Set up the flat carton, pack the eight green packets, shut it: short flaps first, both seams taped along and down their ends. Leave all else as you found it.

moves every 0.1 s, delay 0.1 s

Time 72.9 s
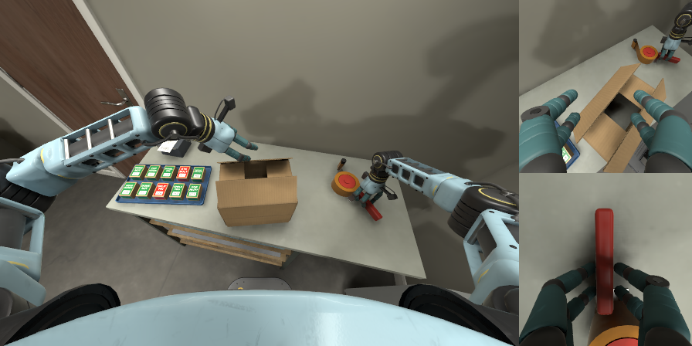C555 R614669335507598480407499464021t519481631i519518632m481520631r481480631e607575280 L486589340546577544569500427075t519546631i519455631m481455632r481546631e393564283 E500555

Rt500499500i500499499m500495500r500501500
Rt500508497i500488495m500490496r500510496
Rt500522490i500470484m500473486r500529485
Rt500532482i500457469m500460471r500543470
Rt500533480i500455465m500457467r500545466
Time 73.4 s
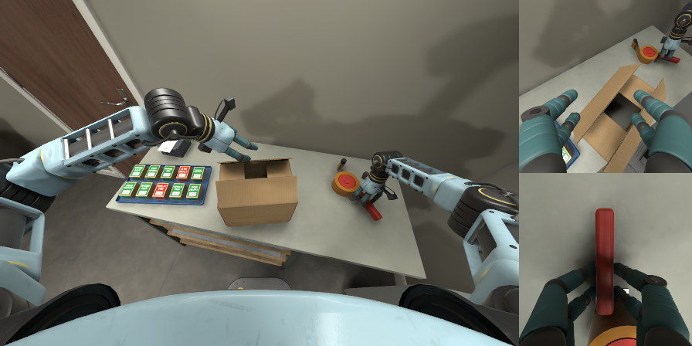C555 R613669335507598480407499464015t519484630i519516631m481515631r481484631e607575280 L486589340546577544569500427075t519546631i519455631m481455632r481546631e393564283 E500555

R499496499i500455465
R499484499t500531482r500544467
R499469499
R499455498
R499447496
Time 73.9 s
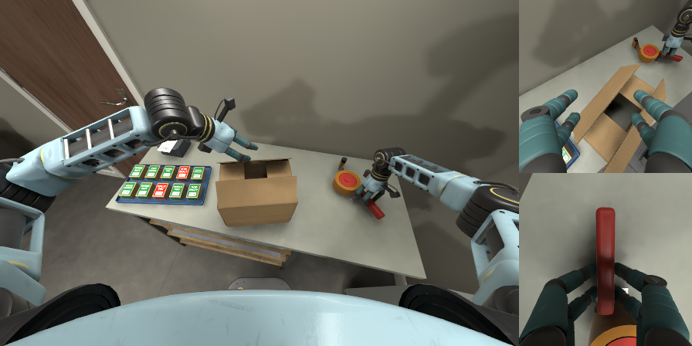C555 R613661334507598480407500464015t519485630i519516631m481515631r481484630e610571277 L486589340546577544569500427075t519546631i519455631m481455632r481546631e393564283 E500555

R498444494
R498448494
R498463496
hold
hold
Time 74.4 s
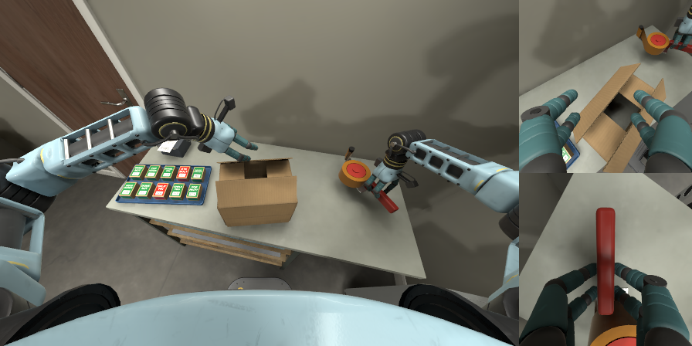C555 R613644333508598480407500464015t519485630i519516631m481515631r481484630e616564273 L486589340546577544569500427075t519546631i519455631m481455632r481546631e393564284 E500555

R499497499
hold
hold
R499497498502500501500
R499496496502501502500
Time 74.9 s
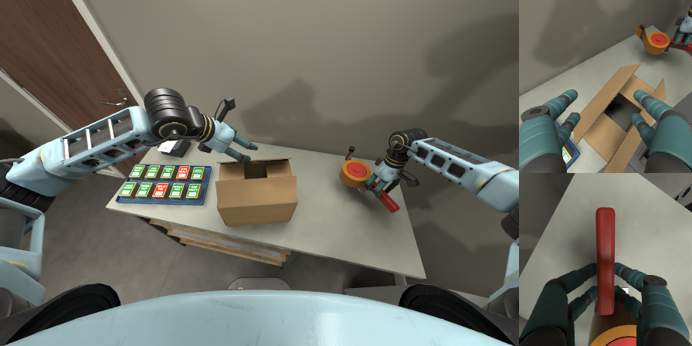C555 R613644333507598479407499464015t519485630i519516631m481515631r481484630e617564272 L486589340546577544569500427075t519546631i519455631m481455632r481546631e393564283 E500555

R499488483500506508500
R500479467497512514500
R501471452494518520500
R501465444493522524500
R497458443493523527500
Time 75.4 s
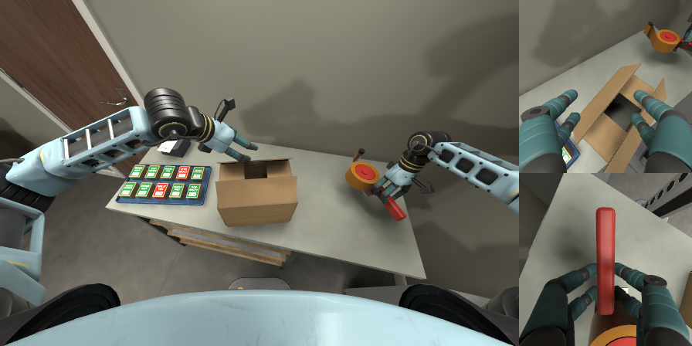C555 R613636319485596475404480482015t519485630i519516631m481515631r481484630e623559260 L486589340547577544569500427075t519546631i519455631m481455632r481546631e393564283 E500555

R491451446494523529500
R486446450495522530500
R482441454495521531500
R477438459497520532500
R473435465499519532500e499477452
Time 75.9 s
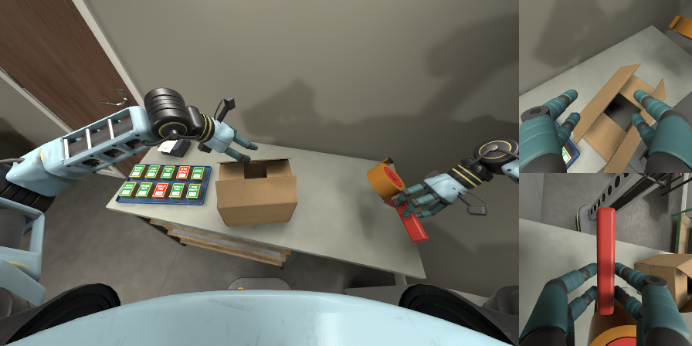C555 R608617301445580478417446511015t519485630i519516631m481515631r481484630e628550243 L486589340547577544569500427075t519546631i519455631m481455632r481546631e393564284 E500555

R471434471501518533500e496483454
R469435477503517534500
R468438484505516534500
R468442491506516534500
R468448500507516533500
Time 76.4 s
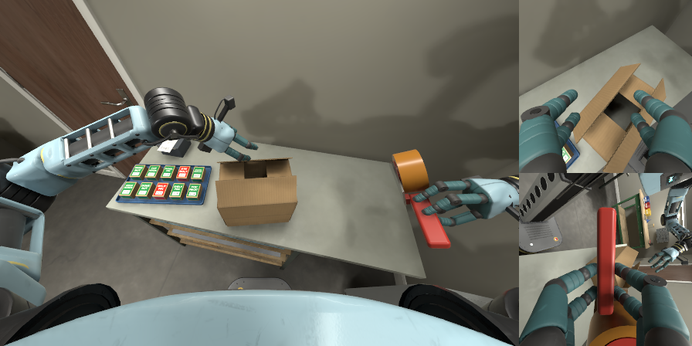C555 R595590292411546498455415527015t519485630i519516631m481515631r481484631e626542223 L486589340546577544569500427075t519546631i519455631m481455632r481546631e393564284 E500555

R469454509508517533500
R471461519507517533500t500530483m500457466r500544466
R473467529505518533500
R475473541501517532500
R476478551498517532500
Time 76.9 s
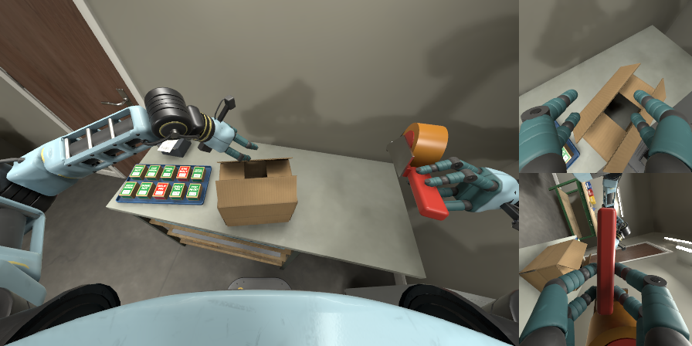C555 R582571302403496526510404525015t519485630i519516631m481515630r481484631e625542218 L486589340546577544569500427075t519546631i519455631m481455632r481546631e393564284 E500555

R478481560493515531500
R479483566488512531500
R478484570484509530500
R477484573481506529500
R474483574479503528500
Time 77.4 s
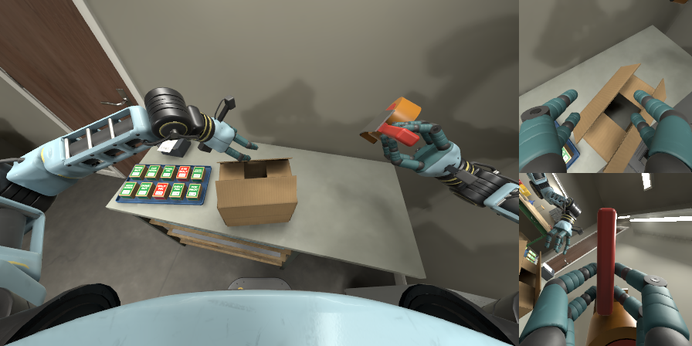C555 R574564327417465543551421534015t519485630i519516631m481514630r481484631e628548232 L486589340546577544569500427075t519546631i519455631m481455632r481546631e393564284 E500555

R470482574478500528500
R466481573477498527500e489513561
R462481571477497526500e483511562
R454479567478495523500e478508561
R448479561479493521500e474506558
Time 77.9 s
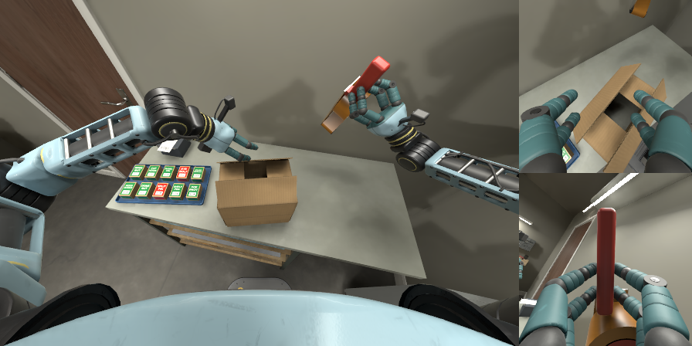C555 R562557358433452556574461555015t519485630i519516631m481515630r481484630e625555257 L486589340546577544569500427075t519546631i519455631m481455632r481546631e393564283 E500555

R448479552481493519500e472505552
R454483542484494516500e473502544
R468488527489496510500e480501529 Le498497500
R483493512495498505500
hold
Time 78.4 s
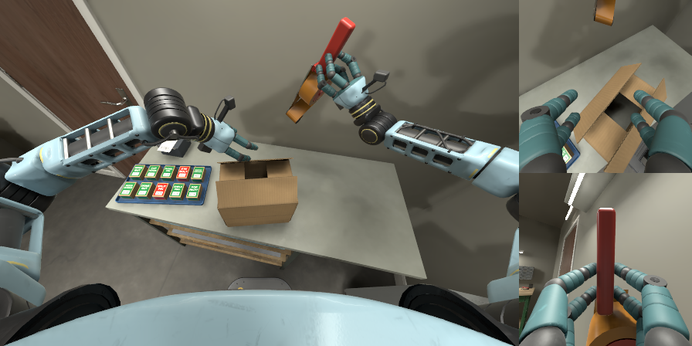C555 R545550377438452562574493567015t519485630i519516631m481515630r481484630e615556278 L486589340547577544569500427075t519546631i519455631m481455632r481546631e393563283 E500555

R499497499
hold
Rt499529484i500455464
B500502497
B498509489
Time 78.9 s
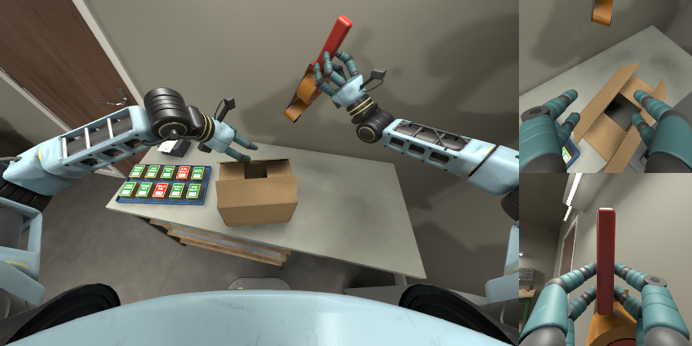C555 R544550378439452562574494567015t519485630i519515631m481515630r481484630e614557278 L486589340546577544569500427075t519546631i519455631m481455632r481546631e393563283 E500555

B496520478
B495530467
R493496495500500499500 L494499496500500499500 B494539457
B493547448
B492554440
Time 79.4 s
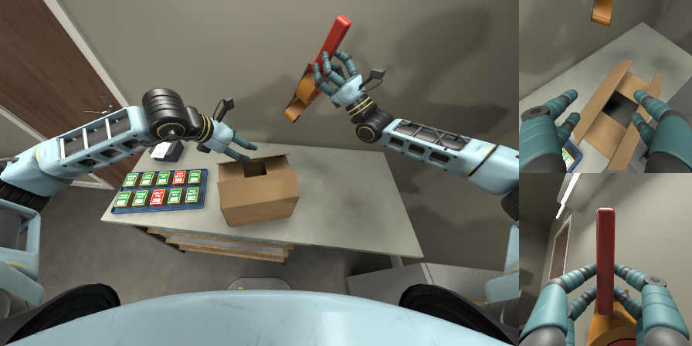C555 R543550378439452563574494568015t518484630i519515631m481515630r481484630e614557281 L486589339547577544569500427075t519546631i519455631m481455632r481546631e393563281 E500555

B492559435
B492562431
B492563429
B492563430
B492561432
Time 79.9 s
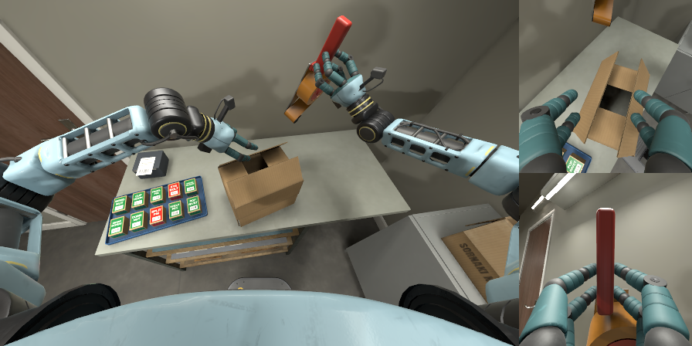C555 R544550378439452563574494567015t518484630i519515631m481515630r481484630e614556279 L486589340547577544569500427075t519546631i519455631m481455632r481546631e393563284 E500555

B492557436
B493552442
B494545450
B494537459
B495527469
